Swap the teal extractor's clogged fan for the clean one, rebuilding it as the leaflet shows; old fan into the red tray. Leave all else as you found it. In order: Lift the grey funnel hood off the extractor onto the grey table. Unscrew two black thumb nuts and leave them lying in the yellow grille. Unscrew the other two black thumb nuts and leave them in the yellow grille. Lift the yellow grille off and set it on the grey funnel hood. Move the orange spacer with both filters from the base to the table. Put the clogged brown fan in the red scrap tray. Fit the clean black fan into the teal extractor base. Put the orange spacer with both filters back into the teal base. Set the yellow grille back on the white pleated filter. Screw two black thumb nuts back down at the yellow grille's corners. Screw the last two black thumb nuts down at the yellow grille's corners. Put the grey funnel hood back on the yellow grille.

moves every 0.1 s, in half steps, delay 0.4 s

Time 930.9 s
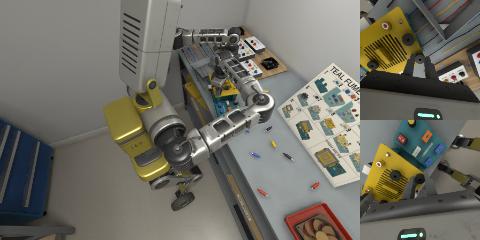C556 R534674406500600500443500418024e552617336 L551674446500600500557499582025e480623458

R501500498500610500500 L500500500500610500500e502496499
R501500498500610500500 L500500500500608500500
R500500500500594500510 L500500500500594500510
R500500500500518500506 L500500500500518500506
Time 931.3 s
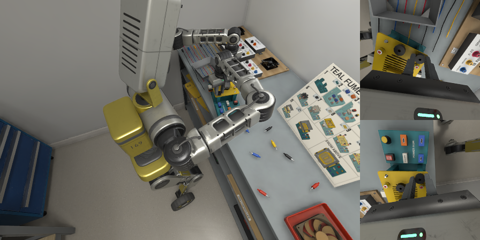C556 R534674406500600500401500484024e552614336 L551674446500600500599500515025e480624458

R500500500500436500500e500500500 L500500500499434502500e502496499
R500500500500398500500 L500502500500398500500
R500500500500390500500 L500500500500392500500
R500500500500390500500e499504502 L500500500500390500500
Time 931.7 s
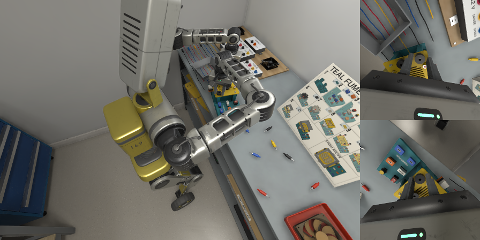C556 R534674406500600500407500537031e552614336 L551674446500600500593500463031e480624458

R500500500500390500500 L500500500500390500500e502496499
R500498500500390500500 L500500500500390500500
R500500500500406500470 L500500500500404500470
R500500500500482500500 L500500500500482500500
